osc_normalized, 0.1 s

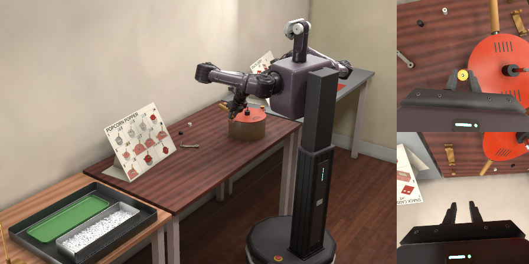R 488 -196 1117, 78 26 -57, -31 95 0, 30. L 424 113 938, 47 -6 -88, -11 -99 0, 24. Base. Camera -1632 1949 2146, 71 -55 -43, -61 -79 0

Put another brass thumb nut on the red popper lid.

[-0.002, 0.001, 0.001, 0.000, 0.000, 0.000, 0.46, -0.005, -0.004, -0.006, 0.000, 0.000, 0.000, 1.00, 0.000, 0.000, 0.000]
